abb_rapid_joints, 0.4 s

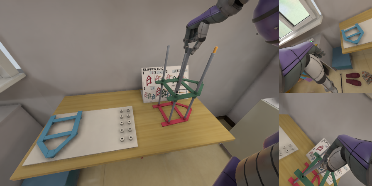R joints 113 94 -49 110 91 -94 20, 371 -445 483, 5 -1 -100, 100 -8 5, 1, tips 15 36 124, 16 59 125, 7 45 62, -10 43 56. L joints -2 60 71 125 83 -105 7, 295 456 366, 0 0 -100, -100 0 0, 96, tips 15 12 123, 21 -106 124, 4 -106 125, -13 -107 122. Torso joints 471. Base. Head -34 38. Camera 139 -48 592, 65 -44 -62, -56 -83 0
T_ROB_R: MoveAbsJ [113.5,94.1,-48.6,109.7,91.0,-94.0,19.8], vmax, fine, tool0;
T_ROB_R: g_MoveTo 0.8;
T_ROB_R: Set_thumb [14.9,36.0,124.1];
T_ROB_R: Set_index [16.0,58.8,125.1];
T_ROB_R: Set_middle [6.8,44.9,62.4];
T_ROB_R: Set_ring [-9.8,42.7,56.0];
T_ROB_L: MoveAbsJ [-1.6,60.2,71.5,125.3,82.8,-104.9,7.1], vmax, fine, tool0;
T_ROB_L: g_MoveTo 96.0;
T_ROB_L: Set_thumb [15.0,12.0,123.1];
T_ROB_L: Set_index [21.1,-105.7,124.2];
T_ROB_L: Set_middle [4.0,-106.2,125.3];
T_ROB_L: Set_ring [-12.6,-106.9,121.5];
Set_torso [470.8];
Set_base [0.0,0.0,0.0];
Set_head [-34.0,38.0];

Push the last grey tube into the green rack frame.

T_ROB_R: MoveAbsJ [112.7,95.9,-49.6,110.9,91.5,-91.9,19.7], vmax, fine, tool0;
T_ROB_R: g_MoveTo 0.0;
T_ROB_R: Set_thumb [16.6,47.5,120.3];
T_ROB_R: Set_index [17.5,48.6,121.9];
T_ROB_R: Set_middle [6.8,44.9,62.3];
T_ROB_R: Set_ring [-9.8,41.9,56.6];
Set_base [0.0,-0.2,0.0];
